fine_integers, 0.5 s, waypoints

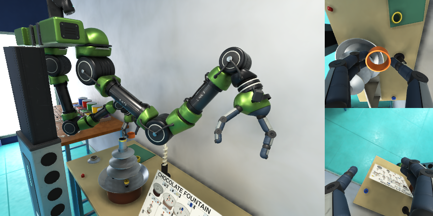R 138 -827 593, -52 -4 -85, -38 91 19, 97, tips 0 -58 146, 12 56 147, -12 56 147. L 374 -78 314, 0 1 -100, 96 -29 -1, 44, tips 0 31 145, 12 -31 147, -12 -31 147. Base. Camera -315 -952 810, 72 63 -28, 66 -75 2
13810,-82672,59319,5784,-25309,-1037,9686,0,-5764,14571,1151,5642,14691,-1152,5621,14657,37411,-7823,31358,-25135,-18702,-32,4435,0,3051,14484,1151,-3106,14654,-1151,-3082,14652,0,0,0

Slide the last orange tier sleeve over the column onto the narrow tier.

13815,-82688,59307,5784,-25312,-1038,9691,0,-5862,14561,1151,5695,14693,-1152,5714,14686,25111,-16689,41569,-26769,-16350,207,2940,0,1813,14216,1152,-2011,14455,-1152,-1986,14450,0,0,2
